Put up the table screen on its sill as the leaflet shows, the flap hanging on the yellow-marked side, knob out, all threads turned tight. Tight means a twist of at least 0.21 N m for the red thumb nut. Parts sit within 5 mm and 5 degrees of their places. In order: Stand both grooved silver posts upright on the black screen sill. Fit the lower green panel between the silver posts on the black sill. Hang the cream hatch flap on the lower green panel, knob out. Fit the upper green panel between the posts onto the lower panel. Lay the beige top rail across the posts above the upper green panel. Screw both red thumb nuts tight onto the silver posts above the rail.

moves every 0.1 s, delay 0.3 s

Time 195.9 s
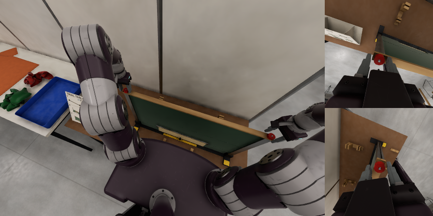C560 R629652299500600499535499406045e587546271 L441651371500600500600500500045e453547321

R500499499500448500500 L499499499500449500500
R500499498500466500500 L500499499500466500500
R500499498500487500500
hold
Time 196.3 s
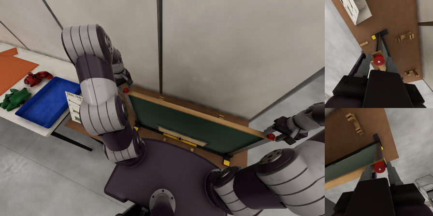C560 R629652299500600499592500461045e587546271 L441651372500600500568500573045e453547321

hold
R499500499500501500460 L499500498500500500460
R499500499500500500460 L499500498500500500460
R499499499500500500469 L500499499500500500462
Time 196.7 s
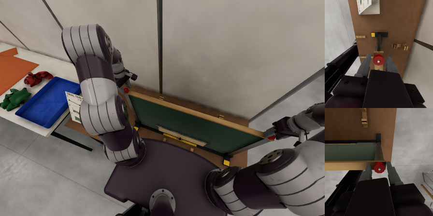C560 R629652299500600499598500481045e587546271 L441651372500600500552500585045e453547322

hold
R500499499500503500500 L500499499501502500500
R500499499500519500500 L499499499501519500500
R500499499500539500500 L499499499500539500500
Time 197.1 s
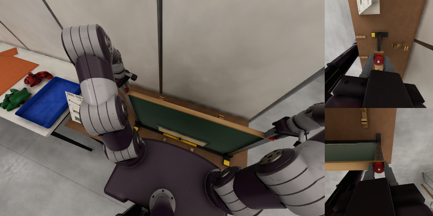C560 R629652299500600499598500481031e587546271 L441651372500600500552500585031e453547322

R499499499500549500500 L499499499500549500500
R499499499500551500500 L500499498500551500500
R499499499500551500500 L500499498500552500500
R499499498501551500500 L499499498500552500500
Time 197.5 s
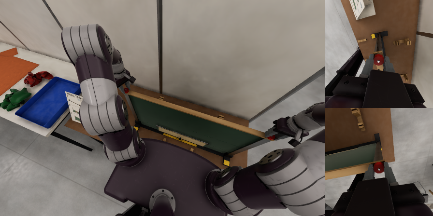C560 R629652299500600499584500445031e587546271 L441651372499600500580500559031e453547321

R499499498501551500500 L499499499500551500500
R499499499500552500500 L499499499499551500500
R499499500500552500500 L499499499499551500500
R499499499500551500500 L499499499500551500500
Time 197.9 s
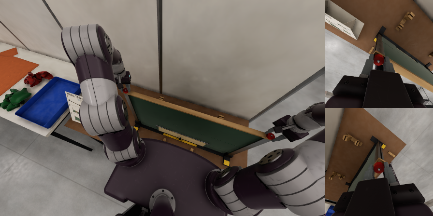C560 R629652299500600499522499402031e587546271 L441651371499600501599501486031e453547321

R499499499500551500500 L499499498500552499500
R499499499500549500500 L498499498500550500500
R499499499500533500500 L498499499500532500500
L498499499500512500500
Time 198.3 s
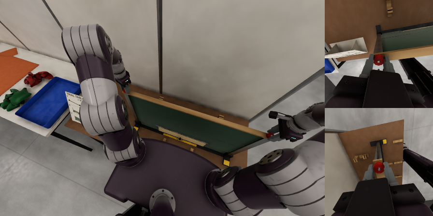C560 R629652299499600499448499415031e587546271 L441651371499600500562501421031e453547321

R499499500 L498499499500503500500
hold
hold
R499499500500516500500 L498499499500515500500
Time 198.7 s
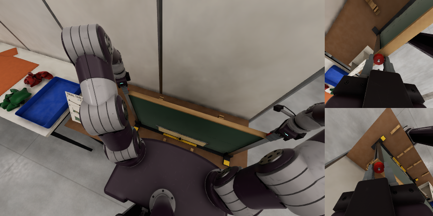C560 R629652299499600498420498440031e587547271 L441651371500600500528500404031e453547321

R499499500500529500500 L498499499500528500500
R499499500501522499500 L499499499500522500500
R499499499
R499499498500502500500
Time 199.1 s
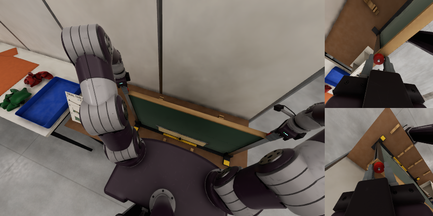C560 R629652299499600498412498453031e587547271 L441651372500600500513500401031e453547321

hold
hold
R499499499500520500500 L500499498500509500500
R499499499500536500500 L500499498500517500500
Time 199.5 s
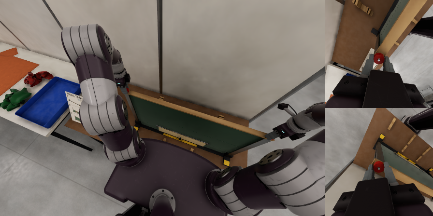C560 R629652299500600499406499465031e587547271 L441651371500600500500500400030e453547321

R500499498500527500500 L500499499500513500500
hold
hold
hold
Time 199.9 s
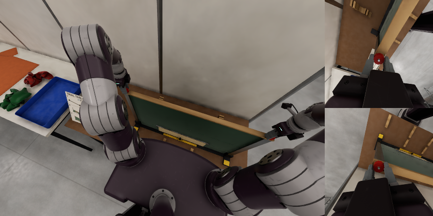C560 R629652299499600499400499496029e587547271 L441651371500600500485500401029e453547321

R499499499500507500500 L499499499500507500500
R499499499500514500500 L499499499500511500500
R499499498500511500500 L499499499500508500500
hold
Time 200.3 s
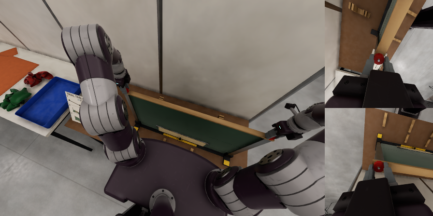C560 R629652299499600499400499500029e587547271 L441651371500600500483500401029e453547321

hold
R499499499500501500523 L499499499500502500523
hold
hold
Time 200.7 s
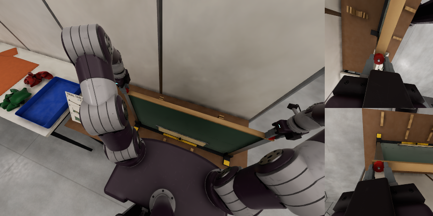C560 R629652299499600499401500511029e587547271 L441651371499600500475500403029e453547321

R500499499500501500500 L500500499
R500498499 L500499499
R500492499 L500492499
R499485498 L500484498501500500500
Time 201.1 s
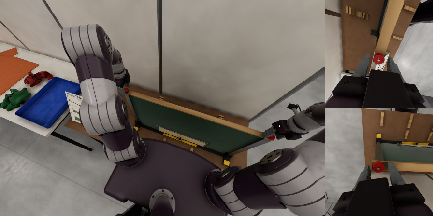C560 R629652299499600499401499512052e587547271 L441651371499600500473500404052e453547321

R496476495501500498500 L499476494502499500500
R493472490503501496500 L498472489504498501500
R488476482505502493500 L497477479508497502500
R483484476506503490500 L497484470512496503500
